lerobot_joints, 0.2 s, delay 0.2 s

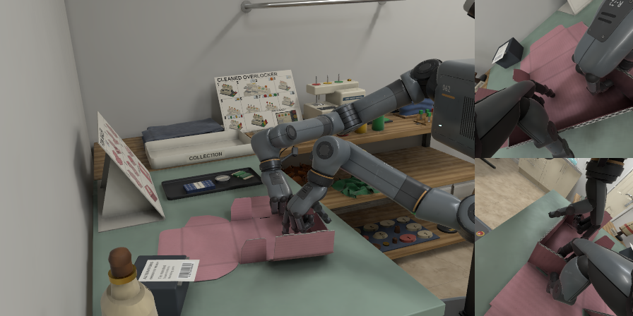R joints 55 28 -45 72 83 -78 -53, 614 -39 7, -1 -9 -100, -8 99 -9, 0, tips 19 38 107, 24 50 109, 6 46 61, -14 42 57. L joints 36 26 -39 101 24 -97 62, 583 90 29, -23 -6 -97, -95 -21 23, 74, tips 16 16 121, 29 -105 123, 6 -44 75, -13 -40 66. Torso joints 548. Base. Camera 865 1032 581, -11 -94 -33, -99 14 -5
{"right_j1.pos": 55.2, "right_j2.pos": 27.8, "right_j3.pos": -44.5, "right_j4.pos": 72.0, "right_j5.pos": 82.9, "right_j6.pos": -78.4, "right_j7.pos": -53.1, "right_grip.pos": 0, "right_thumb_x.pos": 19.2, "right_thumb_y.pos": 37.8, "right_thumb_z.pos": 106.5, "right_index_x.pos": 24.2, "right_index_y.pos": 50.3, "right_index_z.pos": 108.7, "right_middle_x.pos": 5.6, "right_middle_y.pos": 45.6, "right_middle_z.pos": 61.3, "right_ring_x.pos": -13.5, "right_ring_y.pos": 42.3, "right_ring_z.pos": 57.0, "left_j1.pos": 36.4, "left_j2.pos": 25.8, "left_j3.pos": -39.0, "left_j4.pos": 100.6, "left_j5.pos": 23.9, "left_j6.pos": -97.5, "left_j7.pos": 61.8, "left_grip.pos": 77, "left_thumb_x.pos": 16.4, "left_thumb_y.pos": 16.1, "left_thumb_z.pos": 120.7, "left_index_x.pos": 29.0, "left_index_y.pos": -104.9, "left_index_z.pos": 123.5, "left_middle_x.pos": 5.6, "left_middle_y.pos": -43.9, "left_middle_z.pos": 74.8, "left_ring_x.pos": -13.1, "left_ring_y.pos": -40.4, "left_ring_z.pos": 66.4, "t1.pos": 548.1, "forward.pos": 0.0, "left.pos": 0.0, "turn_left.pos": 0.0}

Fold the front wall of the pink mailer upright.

{"right_j1.pos": 55.4, "right_j2.pos": 27.6, "right_j3.pos": -44.6, "right_j4.pos": 71.4, "right_j5.pos": 82.9, "right_j6.pos": -78.4, "right_j7.pos": -53.7, "right_grip.pos": 0, "right_thumb_x.pos": 19.2, "right_thumb_y.pos": 40.8, "right_thumb_z.pos": 105.0, "right_index_x.pos": 23.7, "right_index_y.pos": 46.4, "right_index_z.pos": 106.7, "right_middle_x.pos": 5.6, "right_middle_y.pos": 45.2, "right_middle_z.pos": 62.6, "right_ring_x.pos": -13.3, "right_ring_y.pos": 41.6, "right_ring_z.pos": 57.7, "left_j1.pos": 36.4, "left_j2.pos": 25.4, "left_j3.pos": -39.3, "left_j4.pos": 98.7, "left_j5.pos": 24.7, "left_j6.pos": -96.8, "left_j7.pos": 61.3, "left_grip.pos": 62, "left_thumb_x.pos": 18.2, "left_thumb_y.pos": 7.6, "left_thumb_z.pos": 123.7, "left_index_x.pos": 29.0, "left_index_y.pos": -103.6, "left_index_z.pos": 123.7, "left_middle_x.pos": 5.6, "left_middle_y.pos": -44.2, "left_middle_z.pos": 74.2, "left_ring_x.pos": -13.2, "left_ring_y.pos": -40.4, "left_ring_z.pos": 66.5, "t1.pos": 547.4, "forward.pos": 0.1, "left.pos": 0.0, "turn_left.pos": 0.0}
